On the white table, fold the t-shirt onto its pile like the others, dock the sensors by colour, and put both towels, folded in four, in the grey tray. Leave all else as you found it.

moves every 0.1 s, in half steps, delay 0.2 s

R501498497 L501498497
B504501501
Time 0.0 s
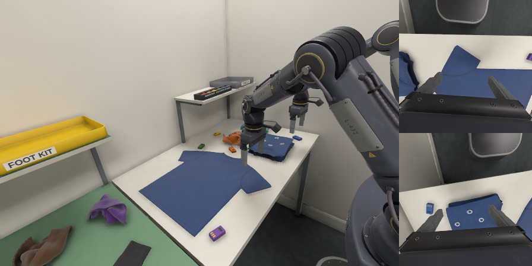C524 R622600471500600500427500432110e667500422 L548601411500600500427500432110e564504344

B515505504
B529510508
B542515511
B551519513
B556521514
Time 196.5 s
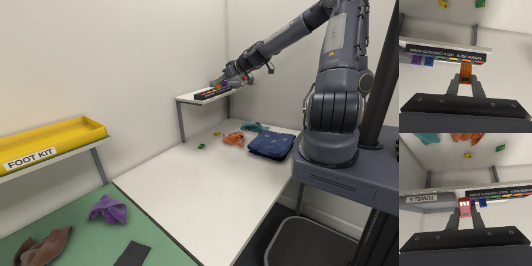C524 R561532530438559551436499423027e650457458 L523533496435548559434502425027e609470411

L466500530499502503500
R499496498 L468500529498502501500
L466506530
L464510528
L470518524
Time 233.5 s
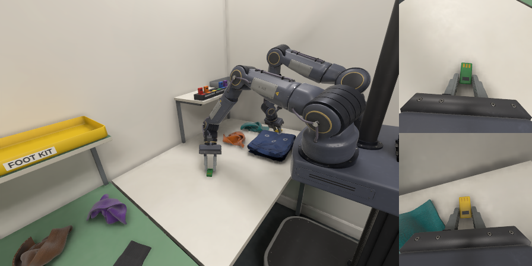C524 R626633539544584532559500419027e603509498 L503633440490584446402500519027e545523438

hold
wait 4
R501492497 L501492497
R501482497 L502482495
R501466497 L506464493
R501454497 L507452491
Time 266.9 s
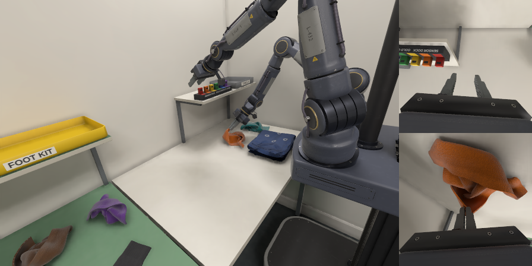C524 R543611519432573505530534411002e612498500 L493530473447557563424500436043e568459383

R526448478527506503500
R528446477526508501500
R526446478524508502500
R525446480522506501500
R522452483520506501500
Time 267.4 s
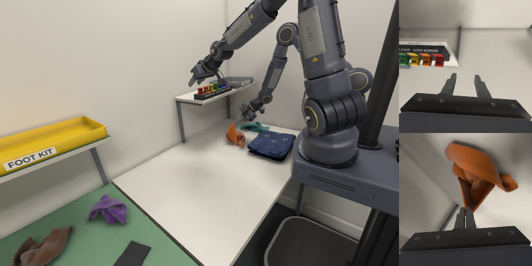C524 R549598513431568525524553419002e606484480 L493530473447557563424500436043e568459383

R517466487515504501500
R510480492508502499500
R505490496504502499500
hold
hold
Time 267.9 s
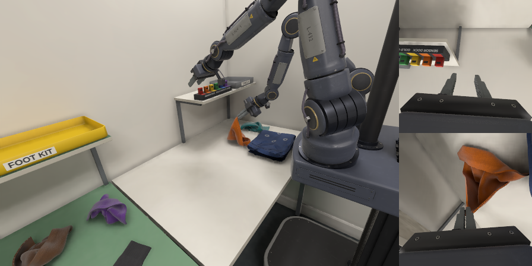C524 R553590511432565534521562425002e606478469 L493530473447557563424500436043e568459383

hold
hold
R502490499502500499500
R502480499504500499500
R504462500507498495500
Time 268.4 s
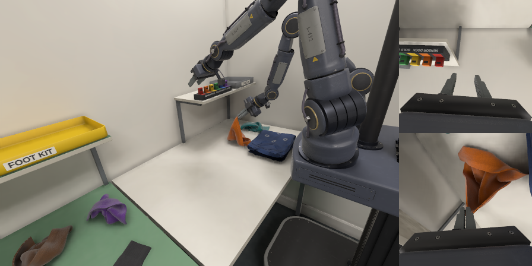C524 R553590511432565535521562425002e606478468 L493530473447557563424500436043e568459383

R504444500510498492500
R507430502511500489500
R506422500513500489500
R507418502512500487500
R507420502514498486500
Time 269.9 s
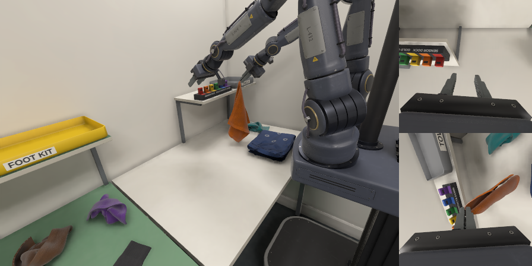C524 R558534511448570549542571443002e647456445 L493530473447557563424500436043e568459383

R512420491504498494500
R512420491504498494500
R512426493504498494500
R512438493504498494500
R509454495
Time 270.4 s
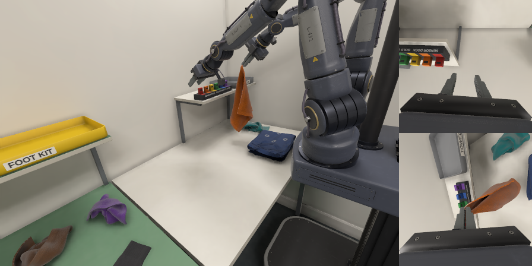C524 R560514509451571551547571447002e659456447 L493530473447557563424500436043e568459383

R505470496
R503486497
hold
hold
hold
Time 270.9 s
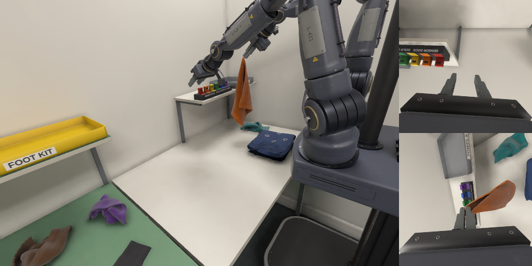C524 R562507509452571551548571448002e662456449 L493530473447557563424500436043e568459383

hold
hold
hold
B499505500
B498515500
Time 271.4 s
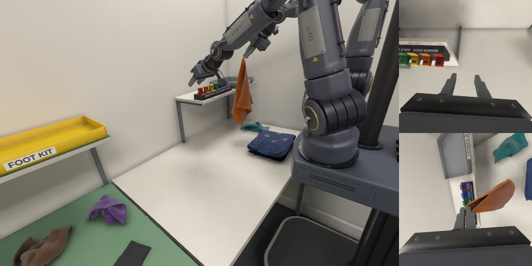C524 R562507509452571551548571448002e662456449 L493530473447557563424500436043e568459383

B496529500
B494541501
B492551501
B491558501
B490563500
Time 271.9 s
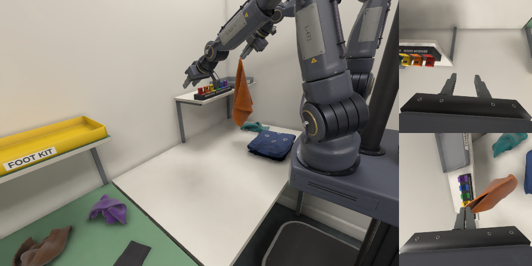C524 R552507495451571551548571448002e653456435 L483530459447557562424500435043e559459369

B490565500
B490565501
B491561501
B491555501
B493546501
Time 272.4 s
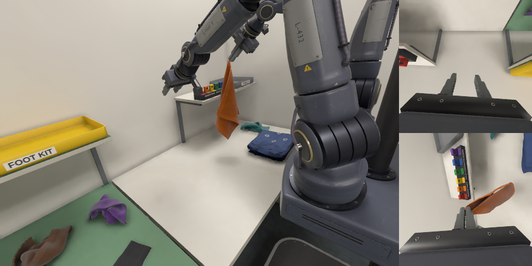C524 R534507467451571551548571448002e634456408 L465530431447557562424500435043e541459341

B495534501
B497522500
hold
hold
hold
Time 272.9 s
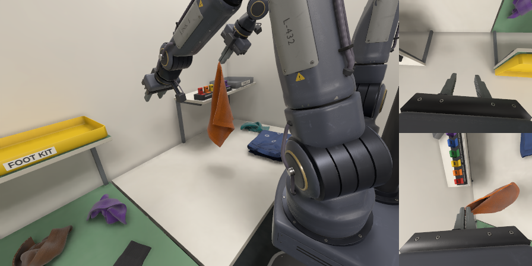C524 R524507453451571551548571448002e626456395 L456530417447557562424500435043e532459328

hold
hold
R500498496
hold
hold
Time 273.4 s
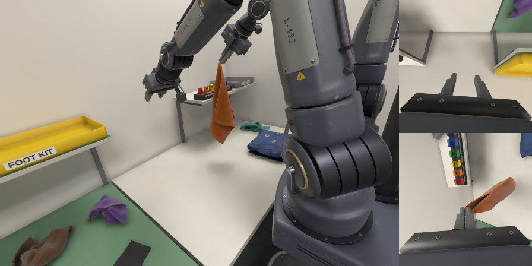C524 R525507454451571551548571448002e626456395 L456530418447557562424500435043e532459328

hold
hold
hold
hold
hold
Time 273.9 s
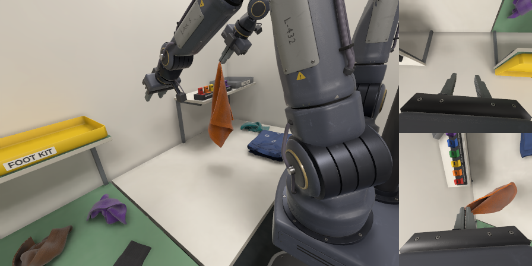C524 R525507454451571551548571448002e626456395 L456530418447557562424500435043e532459328

hold
hold
hold
hold
hold
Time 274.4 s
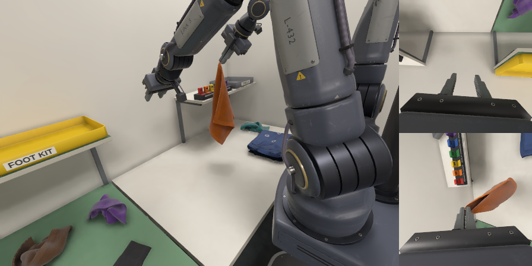C524 R525507454451571551548571448002e626456395 L456530418447557562424500435043e532459328

hold
hold
hold
hold
hold
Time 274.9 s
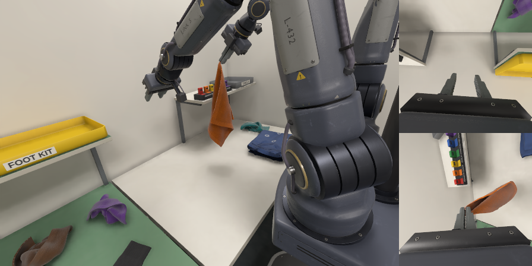C524 R525507454451571551548571448002e626456395 L456530418447557562424500435043e532459328

hold
hold
hold
hold
hold
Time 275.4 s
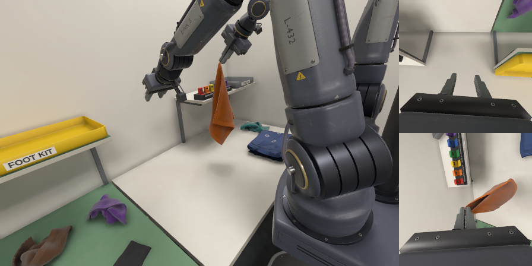C524 R525507454451571551548571448002e626456395 L456530418447557562424500435043e532459328

hold
hold
hold
hold
hold
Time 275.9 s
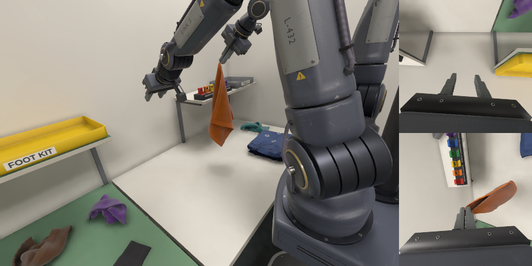C524 R525507454451571551548571448002e626456395 L456530418447557562424500435043e532459328

hold
hold
hold
hold
hold
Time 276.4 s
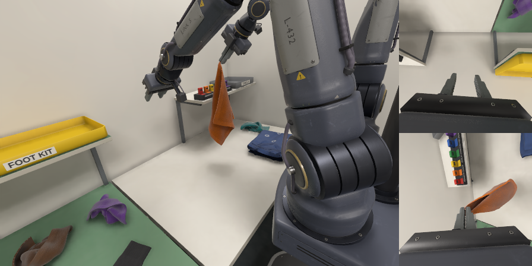C524 R525507454451571551548571448002e626456395 L456530418447557562424500435043e532459328

hold
hold
hold
hold
L504506499498502501500
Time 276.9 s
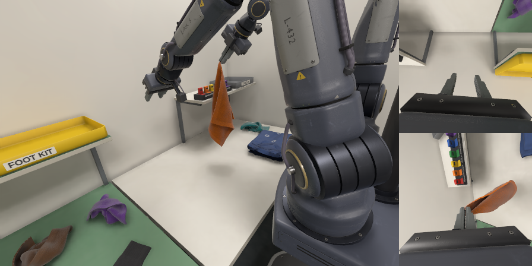C524 R525507454451571551548571448002e626456395 L456530418447557562424500435043e532459328

L504516499492504501500
L506530498485508499500
L510540498480514499500e484508514
L515554499478518498500e479510518
L519564499475522496500e474512522
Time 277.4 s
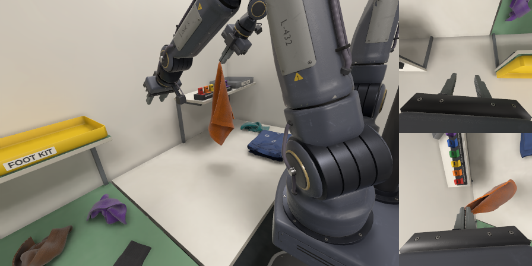C524 R525507454451571551548571448002e626456395 L457535418451563560420494440043e530460330

L525574497472528493500e468516523
L531578497471534492500e463520522
L538582499472538489500e457524522
L547582500476544488500e453526522
L555580499479548484500e449530519
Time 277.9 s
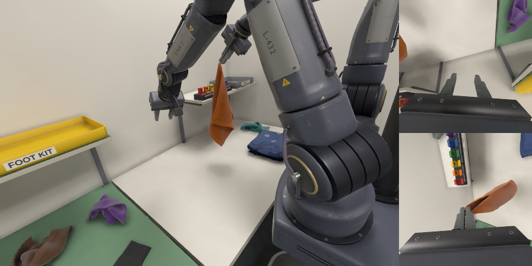C524 R525507454451571551548571448002e626456395 L464555418470580553407488465043e522465336

L562576500485554482500e444534515
L565566503494556479500e442538511
L566554505502556478500e441540507
L567540509511554477500e441542503
L566526510519552478500e442542498
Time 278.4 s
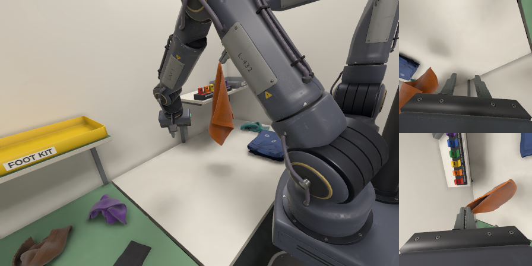C524 R525507454451571551548571448002e626456395 L479574419508586550401502512043e508473339

L558512513526548479500e446542492
L549500512530542482500e450540491
L543492512533538486500e453540488
L533484513536530487500e459536488
L526480512534524489500
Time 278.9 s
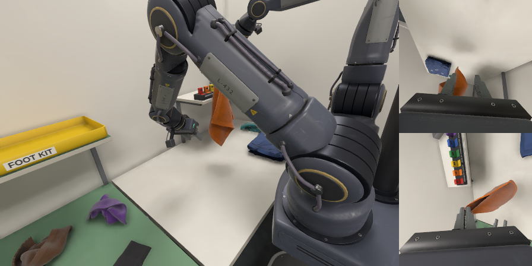C524 R525507454451571551548571448002e626456395 L493577422543570557415510552043e495483337

L518480508530518493500
L513482506526514495500
L508484504519508495500
L505490502512504498500
hold
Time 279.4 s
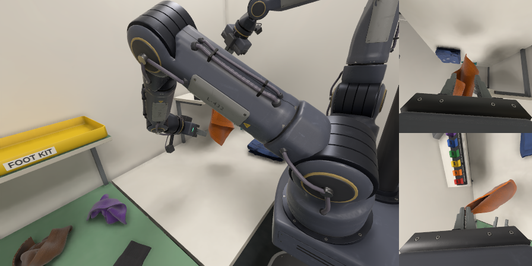C524 R525507454451571551548571448002e626456395 L497572425557551564425501566043e488490333

hold
hold
R502500499500498500500 L502498499
R500500500500496500500 L503498501501502497500
R499504503499492498500 L505498502503504497500e497508510
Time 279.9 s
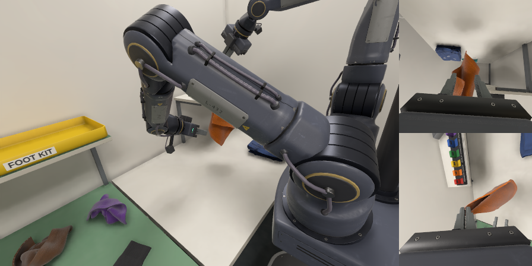C524 R525507454451571551548571448002e626456395 L497572425557550565425500566043e487491333

R495506504499486498500 L506500504506504493503e493514509
R493506505499482498500 L507500506508504493500
R494508507499482498500 L507502508508504493500
R494508507499482498500 L509500507508504493500
R494510507499480498500 L509500507509504490500
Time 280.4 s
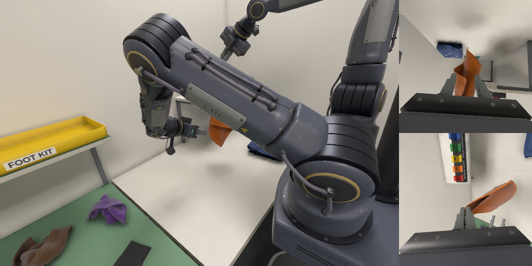C524 R523509455447572545555569454002e626456398 L498572427562543565427500569046e485494335

R491508505499480498500 L509500507509504490500
R491508505497480499500 L507500508507504491500
R493508505497480497500 L507502506508506493500
R494510507499480496500 L508500505510506492503
R493510505499480498500 L509500507509504490500
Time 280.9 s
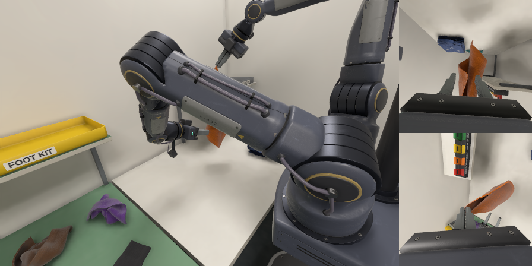C524 R520512458441574532565567464002e624457402 L500573429568533565431501572046e482501336

R493508505499480498500 L509500507509504490500
R494508507499480498500 L507502506508504493500
R494510507499480498500 L507500506508506493500
R493508505499482498500 L507500506508504493500
R495506504499484498500 L507500506506504493500
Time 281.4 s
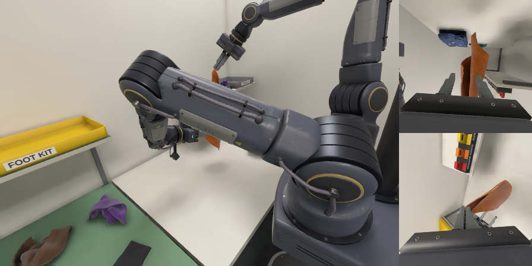C524 R518514459438575522571566475002e620457406 L501573431573523565434500575049e479507338

R498504501499490498500 L505500502504502494500
R500500500499494498500 L505498502503502497500
R501500497
L502498499
hold
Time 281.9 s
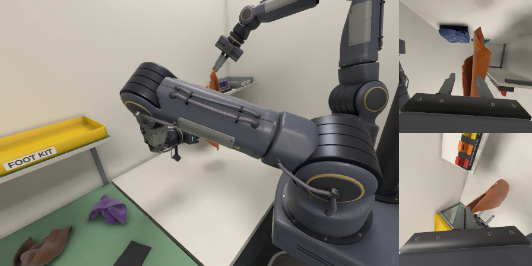C524 R517515460438577516574564481002e618458407 L502573432575518564435500576049e478511339

hold
hold
hold
R504498499
hold
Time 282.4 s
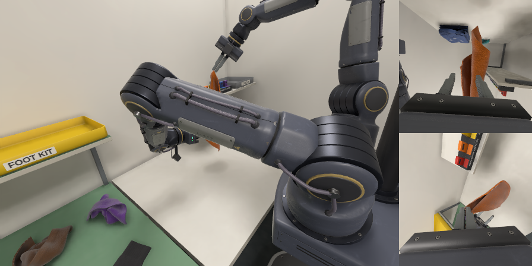C524 R517516460438577516574564481002e618458407 L502573432575518564435500576049e478511339

hold
hold
hold
hold
hold
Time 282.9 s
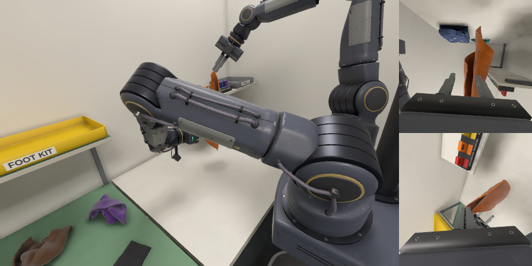C524 R517516460438577516574564481002e618458407 L502573432575518564435500576049e478511339

hold
hold
hold
hold
hold
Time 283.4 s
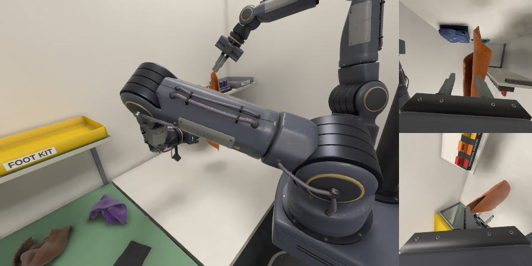C524 R517516460438577516574564481002e618458407 L502573432575518564435500576049e478511339

hold
hold
hold
hold
hold
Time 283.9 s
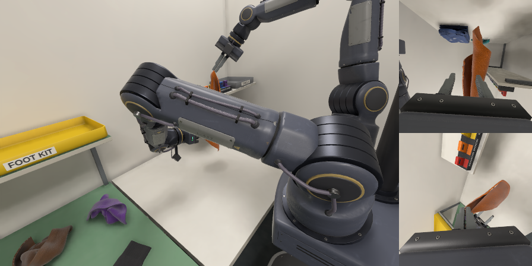C524 R517516460438577516574564481002e618458408 L502573432575518564435500576049e478511339

hold
hold
hold
hold
hold
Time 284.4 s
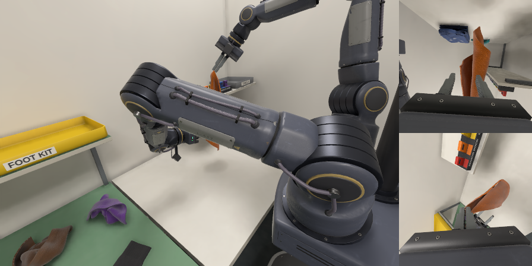C524 R517516460438577516574564481002e618458407 L502573432575518564435500576049e478511339

hold
hold
hold
hold
hold
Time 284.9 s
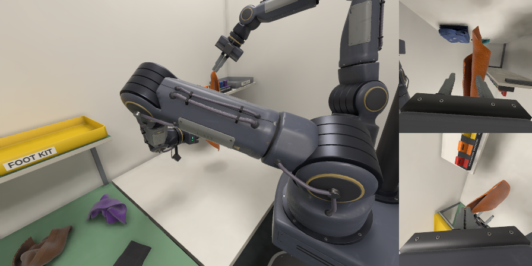C524 R517516460438577516574564481002e618458407 L502573432575518564435500576049e478511339

hold
hold
hold
hold
hold
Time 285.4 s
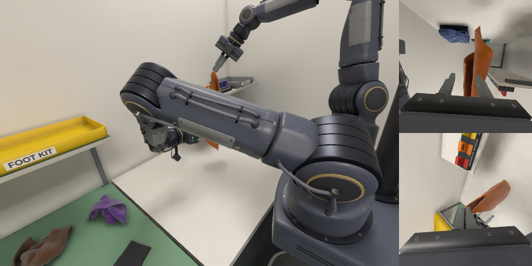C524 R517516460438577516574564481002e618458407 L502573432575518564435500576049e478511339

hold
hold
hold
hold
hold
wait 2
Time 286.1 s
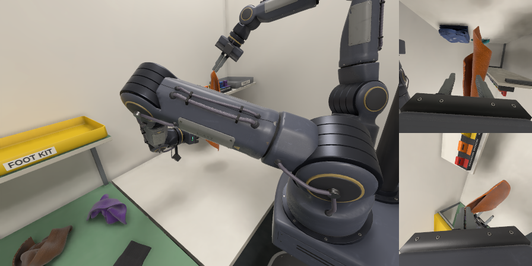C524 R517516460438577516574564481002e618458407 L502573432575518564435500576049e478511339

hold
hold
hold
hold
hold
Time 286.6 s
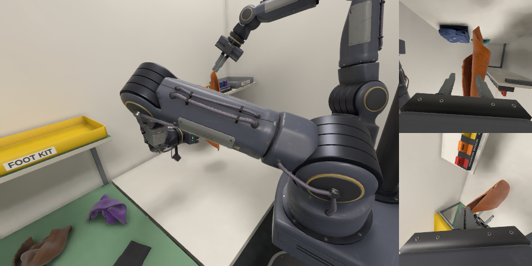C524 R517516460438577516574564481002e618458407 L502573432575518564435500576049e478511339

hold
L506498500
L513500501500498500497
L525502504
L533502507500496500500
L538504511500496500497
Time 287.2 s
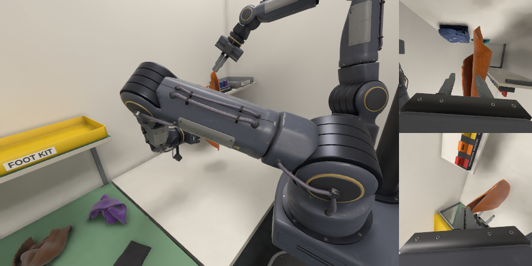C524 R517516460438577516574564481002e618458407 L505574432574518564435500576046e478511339

L539504513500496500494
L537504518500496500500
L534504522500496500500
L532506524
L533506526
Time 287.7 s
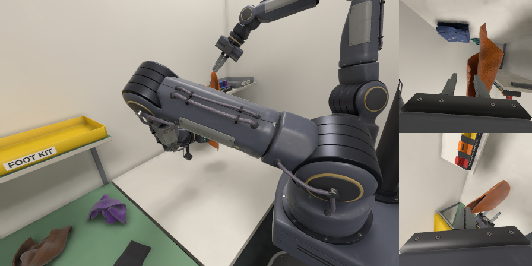C524 R517516460438577516574564481002e618458408 L514575437572518567432500573040e478511341

L531504527e510504526
L526502524
L519502516
L512502510
L506500504
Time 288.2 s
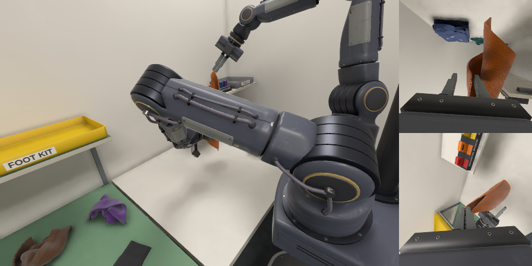C524 R517516460438577516574564481002e618458407 L521576443572518567432501573040e480513346

hold
hold
L501498497
hold
hold
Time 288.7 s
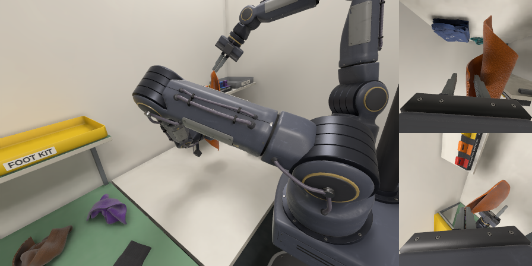C524 R517516460438577516574564481002e618458407 L521577444572518567432500573040e480513347

hold
L500498496
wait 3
L500498500500500500460
hold
hold
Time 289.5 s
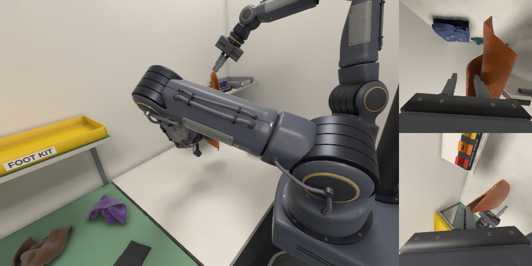C524 R517516460438577516574564481002e618458407 L521577444572518567432501573040e480513346

hold
hold
hold
hold
hold
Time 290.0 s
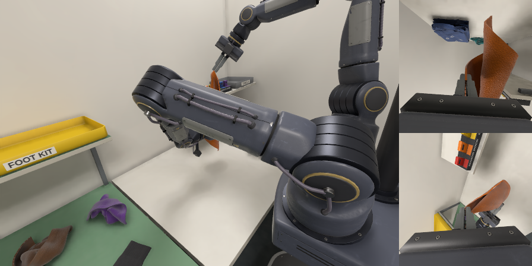C524 R517516460438577516574564481002e618458407 L521577444572518567432501573003e480513347

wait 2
R502502499498500501500 L496498495499498503500
R502504499497502499500 L490496491498498505500
R500510500495504498500 L477492485493498511500
R497514499493506498500 L467490480490498514500
R498520501490506497500 L457488476488498519500
R498522501490506497500 L453486473487498522500
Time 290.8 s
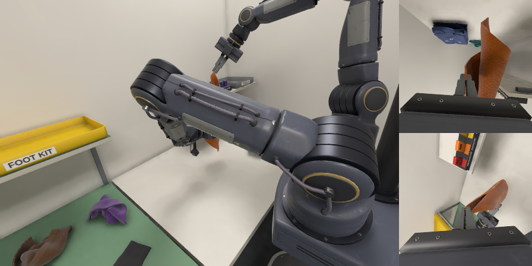C524 R517518461439578515574563476002e616458408 L516575441569525567431499572003e481507344

R498526501490508495500 L452486473487496522500
R498526501490508495500 L452486473487496522500
R498526501490508495500 L454486474485496523500
R498526501488508496500 L454484474485498523500
R497526499488508496500 L455486476486496525500
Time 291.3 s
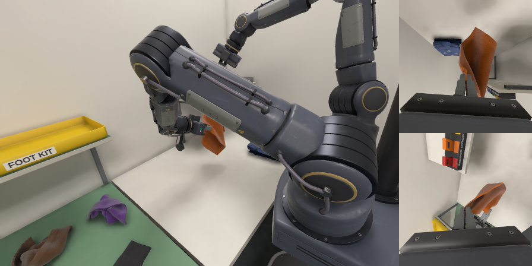C524 R516525461443581512575557466002e611459409 L504572435561546565429494570003e487494340

R497526499490508495500 L455486476488496524500
R497528499490508495500e470506500 L456486478487496522500
R497528499489508498500 L458486479487498522500
R496528500489508498500 L461486481485498523500
R498530501490508495500 L461484481485496523500
